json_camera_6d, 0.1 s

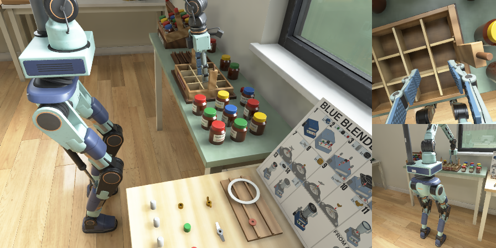R 70 -214 1129, 12 77 63, 25 59 -77, 60. Base. Camera 1395, 4 -80 -60
{"arm": {"position": [0.070, -0.214, 1.129], "rotation": [0.961, -0.248, 0.122, 0.250, 0.591, -0.767], "gripper": 0.060}, "base": [0.000, 0.000, 0.000]}

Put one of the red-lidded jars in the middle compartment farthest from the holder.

{"arm": {"position": [0.036, -0.221, 1.093], "rotation": [0.966, -0.212, 0.152, 0.250, 0.590, -0.767], "gripper": 0.060}, "base": [0.000, 0.000, 0.000]}
